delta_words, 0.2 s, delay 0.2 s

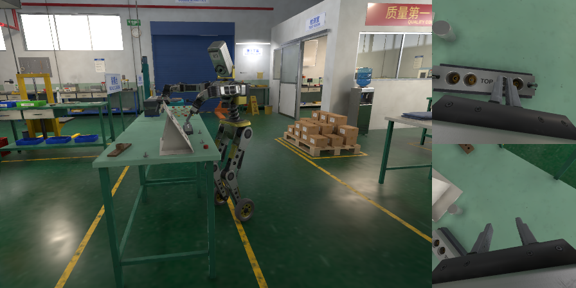R -458 269 2008, -28 82 -50, -87 0 49, 50. L -234 340 1987, -54 84 -2, -4 0 100, 8. Base. Camera 424, 0 26 96, 100 2 0

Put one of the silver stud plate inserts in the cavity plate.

R right 0 L left 1 down 5 tipaway 0 close 8 B500500500
